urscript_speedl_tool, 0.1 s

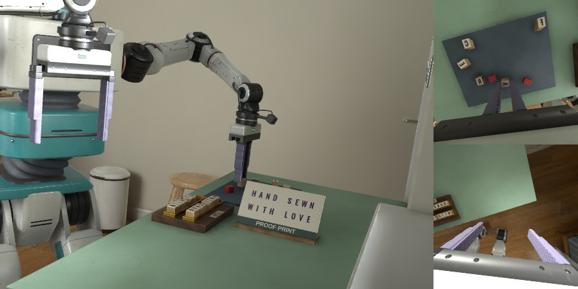R -261 191 1004, 0 100 0, -73 0 -68, 128. L 113 374 1577, 0 100 0, -47 0 -88, 21. Base. Camera 418, 2 17 98, 99 -11 0

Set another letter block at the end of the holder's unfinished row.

speedl(in_tool([0.000, 0.000, 0.000, 0.00, 0.00, 0.00]), a=5) # right
rq_move(0) # right
speedl(in_tool([0.003, 0.023, -0.120, 0.00, 0.01, 0.16]), a=5) # left
rq_move(255) # left
set_base([0.000, 0.000, 0.00])
